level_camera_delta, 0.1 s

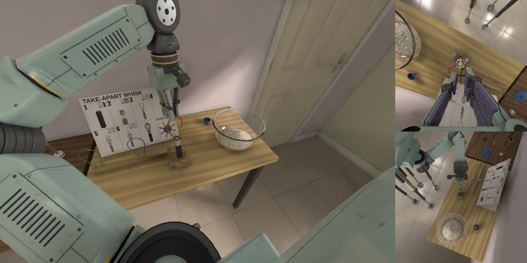R -83 251 360, -1 100 -1, -73 -1 -68, 15. Base. Camera 543, 0 69 73, 100 0 0

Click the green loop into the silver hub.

R500500500 B500500500
